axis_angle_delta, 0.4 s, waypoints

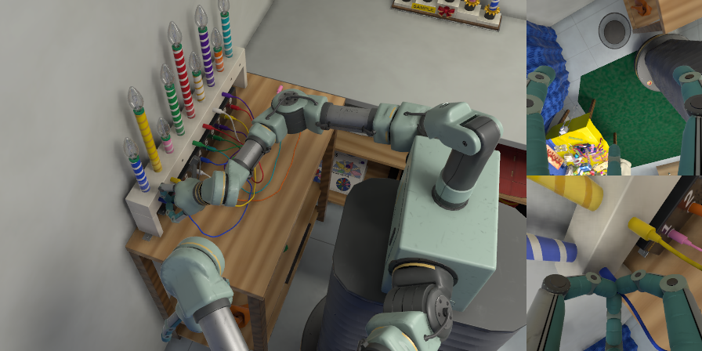R 669 -21 135, 75 -8 -65, -65 7 -76, 2, tips 0 -6 129, 8 5 132, -10 5 132. L 400 333 363, 0 0 -100, 0 -100 0, 142, tips 0 82 147, 71 -41 147, -71 -41 147. Base. Camera 192 618 1303, 18 -55 -82, -96 -27 -3

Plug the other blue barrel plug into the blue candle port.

right position: -1.6 -0.8 0.9; rotation: -0.25 -0.71 -0.66 0.4; gripper: 2.1; thumb: 0.0 -1.3 0.4; index: 0.7 0.4 0.0; middle: -0.6 0.4 0.0
left position: 0.1 0.0 0.0; rotation: 1.00 0.03 -0.02 0.1
base: 0.0 0.0 0.0
